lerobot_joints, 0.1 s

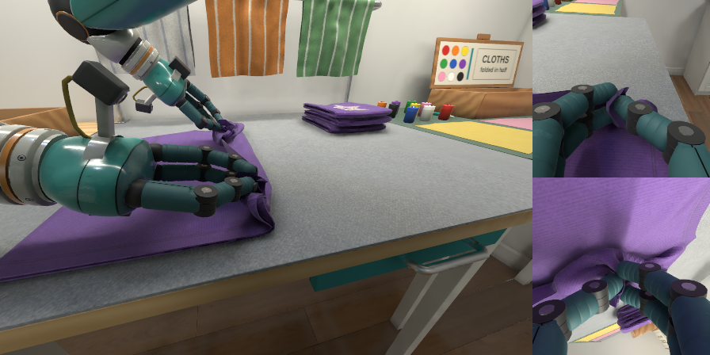R joints 120 7 -93 39 67 -103 65, 630 -26 826, 26 -65 -72, 94 -1 34, 0, tips 0 -7 145, 12 5 147, -12 4 146. L joints 62 61 -60 126 -74 16 -143, 359 -45 818, 1 -97 -24, -100 -1 -1, 0, tips 0 2 145, 12 -12 147, -12 -13 146. Torso joints 370. Base. Head -15 28. Camera 181 -24 920, 85 -23 -47, -26 -97 0
{"right_j1.pos": 119.9, "right_j2.pos": 6.5, "right_j3.pos": -93.0, "right_j4.pos": 39.5, "right_j5.pos": 67.3, "right_j6.pos": -103.4, "right_j7.pos": 64.6, "right_grip.pos": 0, "right_thumb_x.pos": 0.0, "right_thumb_y.pos": -7.5, "right_thumb_z.pos": 144.5, "right_index_x.pos": 11.5, "right_index_y.pos": 4.5, "right_index_z.pos": 146.6, "right_middle_x.pos": -11.5, "right_middle_y.pos": 4.4, "right_middle_z.pos": 145.8, "left_j1.pos": 62.0, "left_j2.pos": 60.6, "left_j3.pos": -60.3, "left_j4.pos": 126.3, "left_j5.pos": -73.6, "left_j6.pos": 16.1, "left_j7.pos": -142.8, "left_grip.pos": 0, "left_thumb_x.pos": 0.0, "left_thumb_y.pos": 1.7, "left_thumb_z.pos": 144.8, "left_index_x.pos": 11.5, "left_index_y.pos": -12.1, "left_index_z.pos": 146.7, "left_middle_x.pos": -11.5, "left_middle_y.pos": -12.8, "left_middle_z.pos": 146.0, "t1.pos": 370.0, "forward.pos": 0.0, "left.pos": 0.0, "turn_left.pos": 0.0, "pan.pos": -15.1, "tilt.pos": 28.0}

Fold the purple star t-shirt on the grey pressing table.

{"right_j1.pos": 120.1, "right_j2.pos": 6.2, "right_j3.pos": -92.8, "right_j4.pos": 39.6, "right_j5.pos": 67.0, "right_j6.pos": -103.0, "right_j7.pos": 64.9, "right_grip.pos": 0, "right_thumb_x.pos": 0.0, "right_thumb_y.pos": 18.4, "right_thumb_z.pos": 128.7, "right_index_x.pos": 11.5, "right_index_y.pos": -17.1, "right_index_z.pos": 134.4, "right_middle_x.pos": -11.5, "right_middle_y.pos": -15.9, "right_middle_z.pos": 135.0, "left_j1.pos": 61.7, "left_j2.pos": 60.8, "left_j3.pos": -60.0, "left_j4.pos": 126.4, "left_j5.pos": -73.4, "left_j6.pos": 16.2, "left_j7.pos": -143.0, "left_grip.pos": 0, "left_thumb_x.pos": 0.0, "left_thumb_y.pos": -24.5, "left_thumb_z.pos": 127.0, "left_index_x.pos": 11.5, "left_index_y.pos": 11.2, "left_index_z.pos": 135.3, "left_middle_x.pos": -11.5, "left_middle_y.pos": 8.8, "left_middle_z.pos": 136.0, "t1.pos": 369.9, "forward.pos": -0.1, "left.pos": 0.1, "turn_left.pos": 0.0, "pan.pos": -15.1, "tilt.pos": 28.0}
